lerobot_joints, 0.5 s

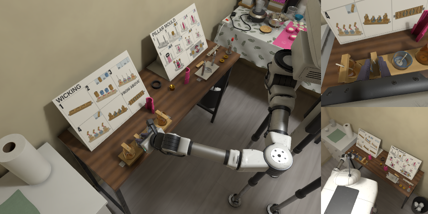R joints -94 83 94 95 74 42 32, 763 324 70, 70 -28 -66, -37 -93 0, 25. Torso joints 630. Base. Camera 528 782 961, 18 -58 -79, -96 -30 0
{"j1.pos": -94.4, "j2.pos": 83.1, "j3.pos": 94.4, "j4.pos": 95.2, "j5.pos": 74.1, "j6.pos": 41.7, "j7.pos": 31.6, "grip.pos": 23, "t1.pos": 630.2, "forward.pos": 0.0, "left.pos": 0.0, "turn_left.pos": 0.0}

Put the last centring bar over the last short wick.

{"j1.pos": -94.9, "j2.pos": 88.8, "j3.pos": 91.8, "j4.pos": 98.6, "j5.pos": 71.8, "j6.pos": 43.1, "j7.pos": 27.0, "grip.pos": 20, "t1.pos": 630.4, "forward.pos": 0.1, "left.pos": -0.1, "turn_left.pos": 0.0}
